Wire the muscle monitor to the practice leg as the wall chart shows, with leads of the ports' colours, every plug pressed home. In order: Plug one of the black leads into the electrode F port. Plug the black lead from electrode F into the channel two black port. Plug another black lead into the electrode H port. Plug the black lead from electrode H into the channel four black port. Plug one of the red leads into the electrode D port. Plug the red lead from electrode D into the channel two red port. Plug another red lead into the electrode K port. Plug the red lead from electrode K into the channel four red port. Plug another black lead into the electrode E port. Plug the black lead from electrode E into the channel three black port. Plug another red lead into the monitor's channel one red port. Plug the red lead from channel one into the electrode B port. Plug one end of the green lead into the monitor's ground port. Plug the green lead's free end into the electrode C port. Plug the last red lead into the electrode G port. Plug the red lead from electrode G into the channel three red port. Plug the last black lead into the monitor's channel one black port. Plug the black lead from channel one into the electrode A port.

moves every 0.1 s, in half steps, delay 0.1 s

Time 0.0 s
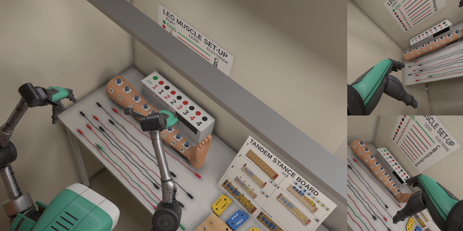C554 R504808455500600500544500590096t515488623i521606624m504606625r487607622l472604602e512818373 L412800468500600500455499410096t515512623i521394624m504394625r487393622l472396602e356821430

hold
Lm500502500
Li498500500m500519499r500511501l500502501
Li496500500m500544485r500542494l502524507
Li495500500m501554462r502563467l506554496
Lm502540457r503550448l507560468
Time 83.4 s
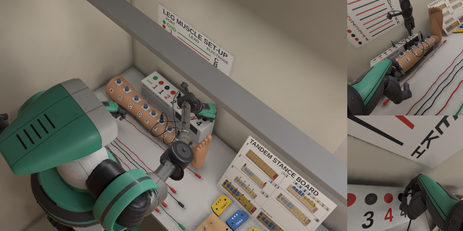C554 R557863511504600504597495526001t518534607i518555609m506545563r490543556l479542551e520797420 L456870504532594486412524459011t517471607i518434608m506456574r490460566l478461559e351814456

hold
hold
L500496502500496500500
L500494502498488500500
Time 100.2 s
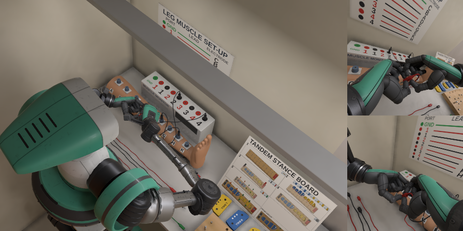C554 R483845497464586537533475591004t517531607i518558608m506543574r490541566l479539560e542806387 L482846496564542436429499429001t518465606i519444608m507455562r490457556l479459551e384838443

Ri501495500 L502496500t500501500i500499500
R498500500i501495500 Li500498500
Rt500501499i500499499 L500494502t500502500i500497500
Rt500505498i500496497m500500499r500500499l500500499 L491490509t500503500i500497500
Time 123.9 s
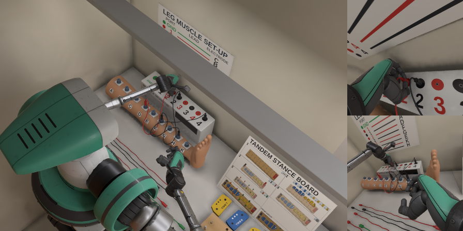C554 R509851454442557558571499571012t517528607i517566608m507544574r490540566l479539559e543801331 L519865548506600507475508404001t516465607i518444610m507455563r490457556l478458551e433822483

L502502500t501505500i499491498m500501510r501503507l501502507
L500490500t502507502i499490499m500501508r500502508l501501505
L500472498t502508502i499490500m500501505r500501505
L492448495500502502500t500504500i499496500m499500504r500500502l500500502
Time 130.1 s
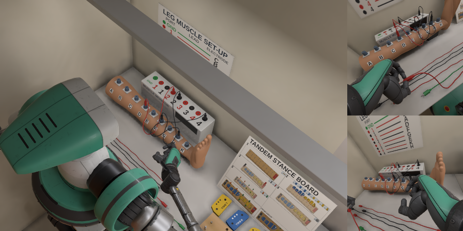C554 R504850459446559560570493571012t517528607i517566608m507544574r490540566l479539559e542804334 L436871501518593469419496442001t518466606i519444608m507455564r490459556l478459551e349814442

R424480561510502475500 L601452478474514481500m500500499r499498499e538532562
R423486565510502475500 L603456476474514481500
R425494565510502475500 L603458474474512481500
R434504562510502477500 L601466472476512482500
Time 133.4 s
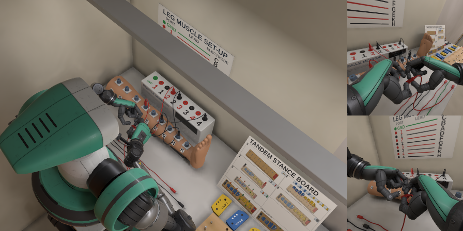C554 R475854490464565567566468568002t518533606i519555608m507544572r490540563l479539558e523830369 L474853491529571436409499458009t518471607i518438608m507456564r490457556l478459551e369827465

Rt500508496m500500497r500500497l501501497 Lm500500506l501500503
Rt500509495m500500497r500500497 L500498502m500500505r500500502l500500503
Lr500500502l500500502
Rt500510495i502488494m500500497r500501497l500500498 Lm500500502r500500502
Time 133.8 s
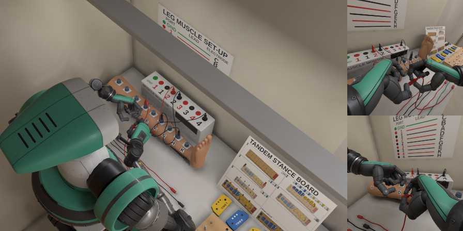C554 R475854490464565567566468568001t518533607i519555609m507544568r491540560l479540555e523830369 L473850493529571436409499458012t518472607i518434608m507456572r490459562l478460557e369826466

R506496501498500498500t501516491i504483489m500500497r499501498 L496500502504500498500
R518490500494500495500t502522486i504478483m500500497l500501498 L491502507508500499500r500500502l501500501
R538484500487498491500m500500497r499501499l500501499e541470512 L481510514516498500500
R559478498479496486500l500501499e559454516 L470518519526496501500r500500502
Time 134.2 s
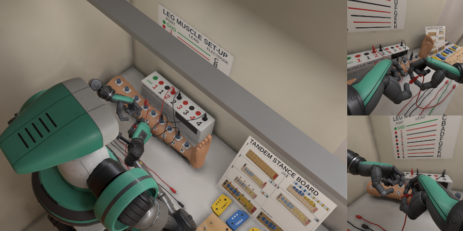C554 R477853490465567566566468568001t517533607i519555610m507544565r490540558l479540552e524830369 L472851494530572438409501458012t518472607i518434608m507456574r490459564l478460558e368826466

R577478493471496483500t503523485r500501499l500501499e567442515 L464530521532496501500r500501501l500501501
R586482488470496483500i505477482r500502499e565438510 L462538518536496500500
R588488486468496481500 L462544516536496500500
R590492487468496479500 L462546514536496500500
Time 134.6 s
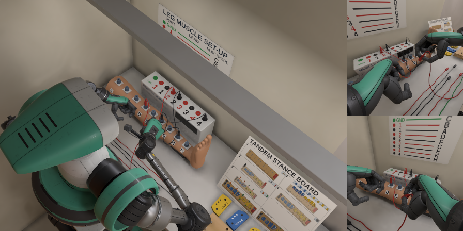C554 R491850488471580552561474575001t517534607i519555610m507545563r490542556l478542551e536819372 L466857499531583455410510457012t518472607i518434608m507456574r490460566l479461560e363824460

R590494487468496481500 L465544513536496501500
R590500485468496481500 L467544511534496501500
R588504484468494481500e534446505 L473534509528496501500
R588510486468494481500e527450509 L481524506518498500500
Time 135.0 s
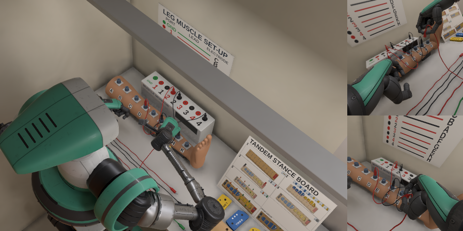C554 R510850484482593532556483581001t516534607i519555610m507545563r490543556l478542551e545808372 L459866503532592478412521458012t518472607i518434608m507456574r490460566l478461560e358823450

R586516488470496481500e519460512 L492512503510498501500
R581528490470496481500e511470515
R567536492473496483500 L500502500
R549540497479498486500
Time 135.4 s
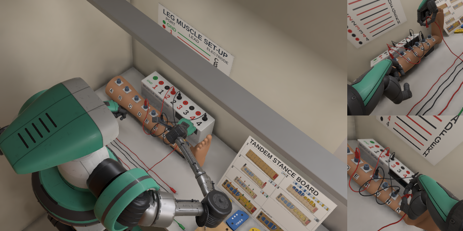C554 R528853481494599510552494585001t516534607i519555610m507545563r490543556l478542551e550799374 L456870504532594487412524459012t518472607i518434608m507456574r490460566l478461560e357822446

R526534499487498491500
R512522501
R504512500498500498500
hold
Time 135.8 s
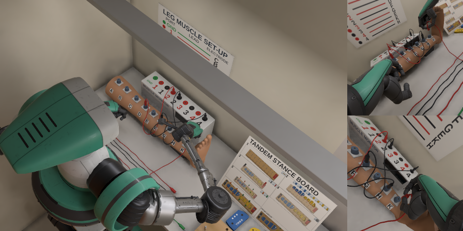C554 R535860480500600500550500587001t516534607i519555610m507545563r490543556l478542551e549799377 L456870504532594487412524459012t518472607i518434608m507456574r490460566l478461560e357822446

hold
hold
R496502500510500499500t505524483i506476479m500501499
R494506497518500500500t505525482i506475478
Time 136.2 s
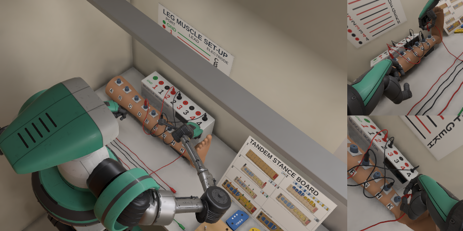C554 R535861480501600500550500587001t516534607i519555610m507545563r490543556l478542551e549799378 L456870504532594487412524459012t518472607i518434608m507456574r490460566l478461560e357822446

R496510496516500502500
R500508498t504526482
R502506502502500500500
R502508502
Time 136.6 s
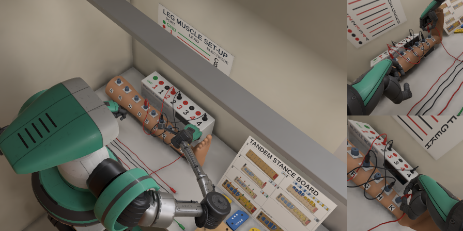C554 R535862480501600509550492586001t517534607i519555610m507546563r490543556l478542551e549801374 L456870504532594487412524459012t518472607i518434608m507456574r490460566l478461560e357822446

R504508502
R504506500
R502506500
R500510498
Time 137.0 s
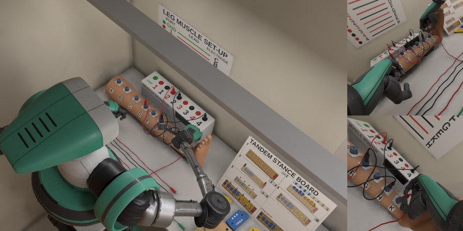C554 R535864480501600509550492586001t516534607i519555610m507546563r490543556l478542551e548802374 L456870504532594487412524459012t518472607i518434608m507456574r490460566l478461560e357822446

R498512498
R498514498
hold
hold
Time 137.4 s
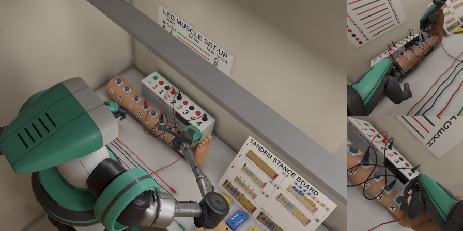C554 R535865480501600509550492586001t516534607i519555610m507546563r490543556l478542551e548803374 L456870504532594487412524459012t518472607i518434608m507456574r490460566l478461560e357822446

R500506498
hold
R500508498
R498514498
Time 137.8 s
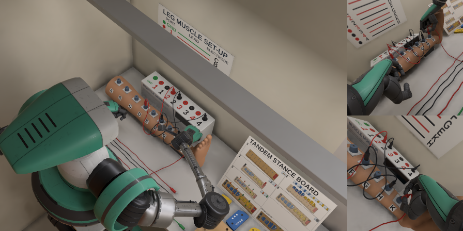C554 R535865480501600509550492586001t516534607i519555610m507546563r490543556l478542551e548803374 L456870504532594487412524459012t518472607i518434608m507456574r490460566l478461560e357822446

R498520500
R498528498
R498532498
hold
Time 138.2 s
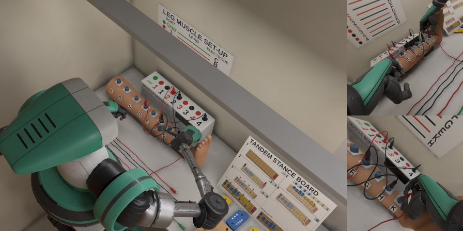C554 R535867480501600510550491586001t515535606i519555610m507546562r490543556l478542551e548804374 L456870504532594487412524459012t518472607i518434608m507456574r490460566l478461560e357822446

hold
R502512498
R502506498
R502504498
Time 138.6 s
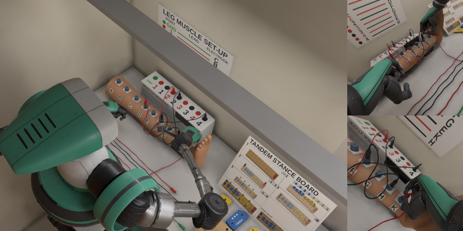C554 R535867480501600509550491586001t515535606i519555610m507546562r490543556l478542551e547804374 L456870504532594487412524459012t518472607i518434608m507456574r490460566l478461560e357822446

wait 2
Rt506525483i506475479
R500502498t504518489i504481485m500499503r500499502l500499501
Rt503506497i501497493m500499506r500498506l501497503
R500500498t502495500i499509497m500498508l501498507
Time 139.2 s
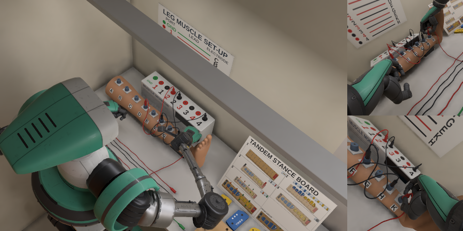C554 R535867480501600509550492586001t515535607i519555610m507545563r490542557l478541551e547804374 L456870504532594487412524459012t518472607i518434608m507456574r490460566l478461560e357822446

R500490500t502493502i498511498m499500507r500499507e506490503
R498476500t502491503i499510500m499501506l500500504
R495456493t500496500i499504500m500500504r500500502
R487442485t500500498m500500503r500500501l500500501
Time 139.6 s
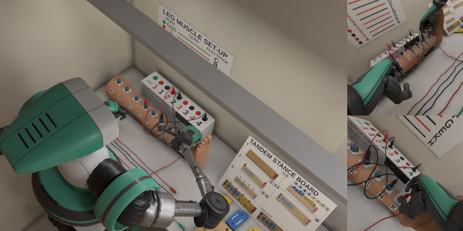C554 R535866480501600509550492586012t517528608i517566608m506544572r490540565l479539558e548803374 L456870504532594487412524459012t518472607i518434608m507456574r490460566l478461560e357822446

R471448463500502502500i500499500m500499501r500500501
R458466440500504504500
R449486421501506506500e507496446
R446502410501508506500e504498438
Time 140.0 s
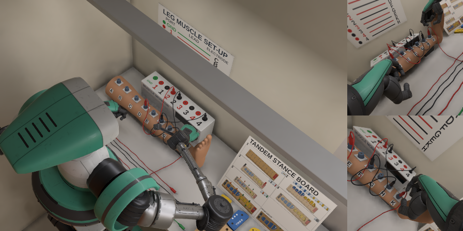C554 R530856473500600509551492585012t517528606i517566607m506543574r490540566l479539559e550800368 L456870504532594486412524459012t518472607i518434608m507456574r490460566l478461560e357822446

R449514403499508508500
R453522401499508508500
R460530400499508506500
R464536400499508506500
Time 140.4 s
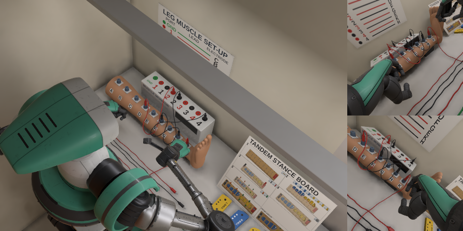C554 R519858454496599510556494582011t517528606i517566607m506543574r490540566l479539559e550800355 L456870504532594486412524459012t518472607i518434608m507456574r490460566l478461560e357822446

R467542400499506506500
R473546403499506508500
R477552405499506508500e483480430
R481558408501508506500e482478438
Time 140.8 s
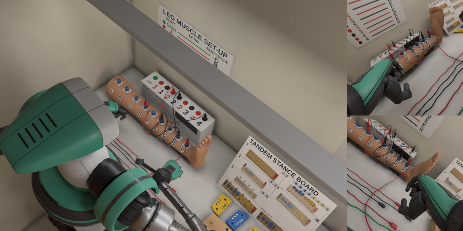C554 R512866434492599511561496580011t517528606i517566607m506543574r490540566l479539559e546800338 L456870504532594486412524459012t518472607i518434608m507456574r490460566l478461560e357822446

R483564410501508506500
R486570414499508506500
R489574427499506506500
R492574439499506506500
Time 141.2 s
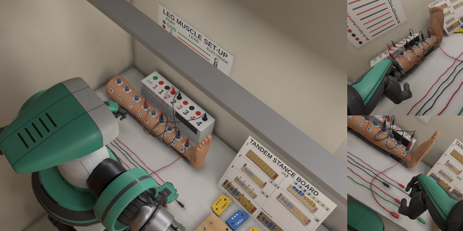C554 R509879416489599512565498576011t517528606i517566607m506543574r490540566l479539559e542796327 L456870504532594487412524459012t518472607i518434608m507456574r490460566l478461560e357822446

R496560459502504504500
R498540478500504502500
R499520492500502502500
hold
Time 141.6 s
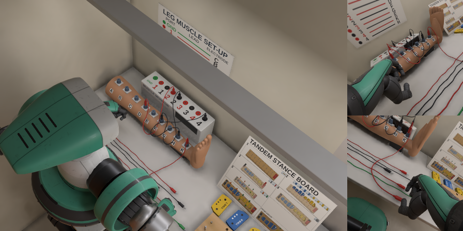C554 R507891407486598513567500574011t517528606i517566607m506543574r490540566l479539559e540797324 L456870504532594487412524459012t518472607i518434608m507456574r490460566l478461560e357822446

hold
hold
R502498498 B500501500
R507500495 B500504500
R511500489 B500507500
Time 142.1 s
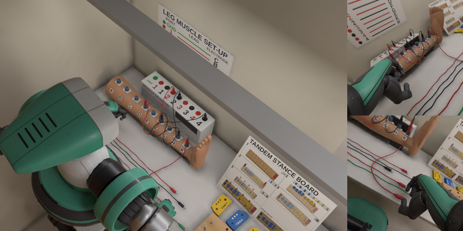C554 R507892406486598513568500574011t517528606i517566607m506543574r490540566l479539559e540798324 L456870504532594487412524459012t518472607i518434608m507456574r490460566l478461560e357822446

R513500485 B500510501
R516498483 B500512501
R516498483 B500513501
R516500483 B500512501
